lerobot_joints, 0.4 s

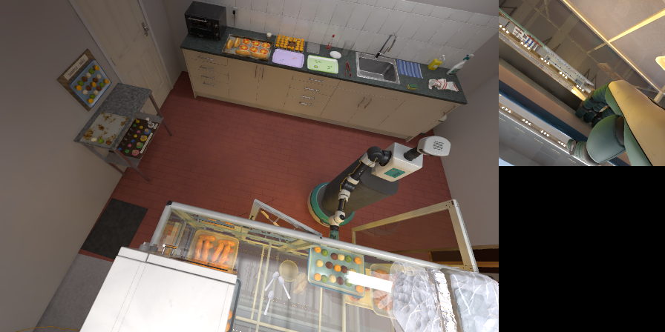R joints 28 5 71 85 -13 99, 716 -206 148, 72 16 67, 67 11 -74, 32, tips 15 22 124, 20 68 125, 4 70 125, -13 65 121, -28 65 109. Torso joints 394. Base. Camera 1084 -814 1612, -43 -13 -89, -41 91 6
{"j1.pos": 27.6, "j2.pos": 4.8, "j3.pos": 70.8, "j4.pos": 84.9, "j5.pos": -12.7, "j6.pos": 99.2, "grip.pos": 33, "thumb_x.pos": 14.6, "thumb_y.pos": 22.3, "thumb_z.pos": 124.5, "index_x.pos": 20.5, "index_y.pos": 68.2, "index_z.pos": 125.1, "middle_x.pos": 3.5, "middle_y.pos": 70.0, "middle_z.pos": 125.0, "ring_x.pos": -12.8, "ring_y.pos": 65.5, "ring_z.pos": 121.4, "little_x.pos": -27.9, "little_y.pos": 64.9, "little_z.pos": 108.8, "t1.pos": 393.7, "forward.pos": 0.0, "left.pos": 0.0, "turn_left.pos": 0.0}

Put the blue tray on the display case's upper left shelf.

{"j1.pos": 27.2, "j2.pos": 4.8, "j3.pos": 71.6, "j4.pos": 85.7, "j5.pos": -12.6, "j6.pos": 98.7, "grip.pos": 53, "thumb_x.pos": 14.8, "thumb_y.pos": 10.7, "thumb_z.pos": 124.6, "index_x.pos": 20.1, "index_y.pos": 81.0, "index_z.pos": 125.3, "middle_x.pos": 4.1, "middle_y.pos": 80.9, "middle_z.pos": 125.0, "ring_x.pos": -12.2, "ring_y.pos": 80.6, "ring_z.pos": 121.5, "little_x.pos": -27.9, "little_y.pos": 80.4, "little_z.pos": 109.8, "t1.pos": 393.7, "forward.pos": -0.1, "left.pos": -0.2, "turn_left.pos": 0.0}
